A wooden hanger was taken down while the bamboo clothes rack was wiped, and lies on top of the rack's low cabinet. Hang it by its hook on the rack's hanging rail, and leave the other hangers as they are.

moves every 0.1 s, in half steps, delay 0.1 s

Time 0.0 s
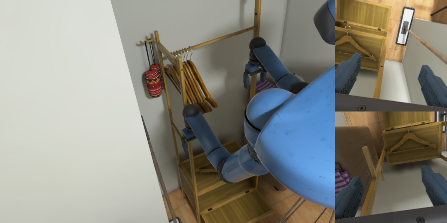C540 R586730557500600500408500460094e617696487 L499766487500600500409500460094e531723415

hold
R498506491500500503500
R494516479499502506500
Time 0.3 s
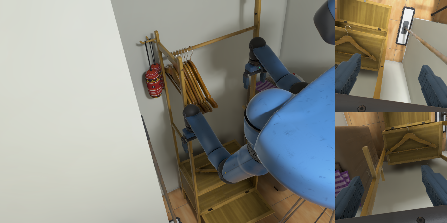C540 R586730556500600500408500460094e617696487 L499766487500600500409500460094e531723415

R489532463497504510500
R485542448495506514500
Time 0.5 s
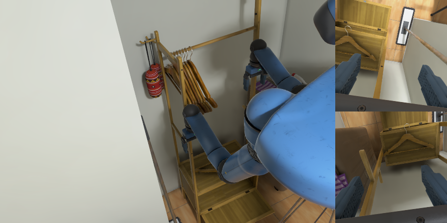C540 R585733553497600500408497461094e618698485 L499766487500600500409500460094e531723415

R484550439495508516500
R481554433496508518500
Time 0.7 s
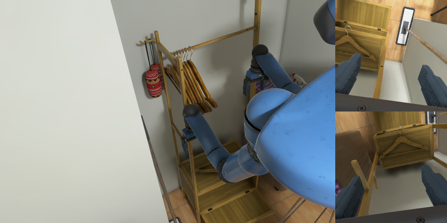C540 R584738547491600498407491463094e619704481 L499766487500600500409500460094e531723415

R478554429495508519500
R477552427495510519500
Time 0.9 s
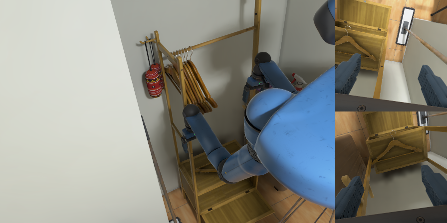C540 R581745539484599497407484466094e622711474 L499766487500600500409500460094e531723415

R477546424494510522500
R476542420494510522500
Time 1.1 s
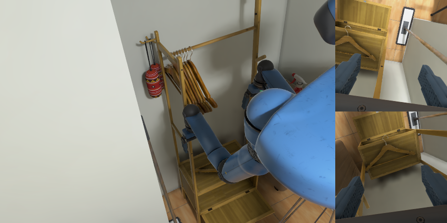C540 R579750531476597496407476471094e624717467 L499766487500600500409500460094e531723415

R479534423494510522500
R480528432495508519500
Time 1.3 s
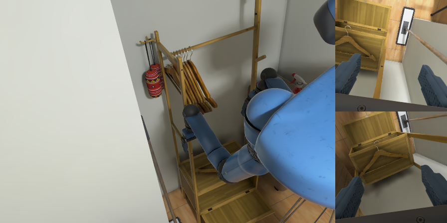C540 R576755522468595495409468475094e628723459 L499766487500600500409500460094e531723415

R485520448495506514500
R489514466497504510500
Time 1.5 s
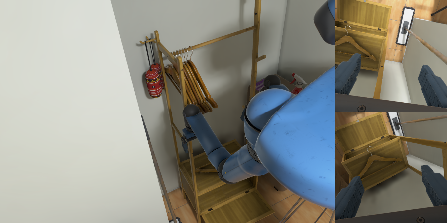C540 R574757515461592494410461478094e631727452 L499766487500600500409500460094e531723415

R494508482498502507500
hold
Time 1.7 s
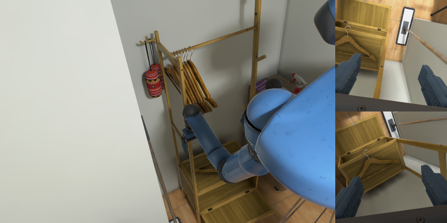C540 R573759512458591494411458480094e632728448 L499766487500600500409500460094e531723415

hold
R500500500
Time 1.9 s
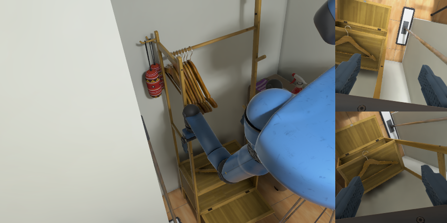C540 R573759512458590494412457480094e633729447 L499766487500600500409500460094e531723415

hold
R502502499 L502500499
R502508499e500508500 L502506499e500508500
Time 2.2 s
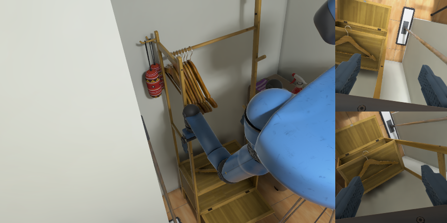C540 R573759512458590494412457480094e633729447 L499766487500600500409500460094e531723415

R500516500e500518500 L500516500e500518500
R500524500e500528500 L500526500e500528500
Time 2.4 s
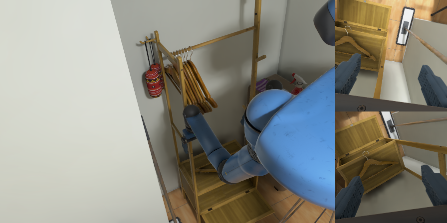C540 R573760512458590494412457480094e633729447 L500767487500600500409500460094e531724415

R500532500e500534500 L500532500e500534500
R500540500e500538500 L500538500e500538500
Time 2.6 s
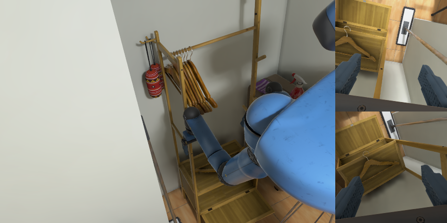C540 R573764512458590494412457480094e633732447 L500770487500600500409500460094e531727415

R500546500e500540497 L500546500e500540500
R500550500e500542497 L499550498e500540497
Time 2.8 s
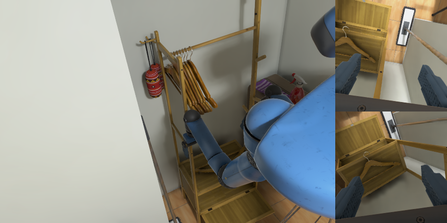C540 R573769512458590494412457480094e633737447 L499775487500600500409500460094e531731415

R500544500e500540497 L499542498e500540500
R500540500e502540499 L500540500e500540500
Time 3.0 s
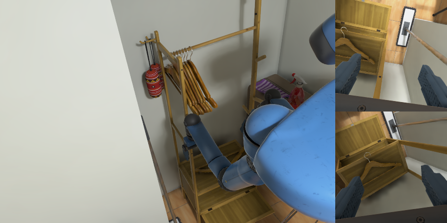C540 R573774512458590494412457480094e633741447 L499781487500600500409500460094e531736415

R500538500e500540500 L501540502e500540500
R502536499e500540500 L500536500e500540500
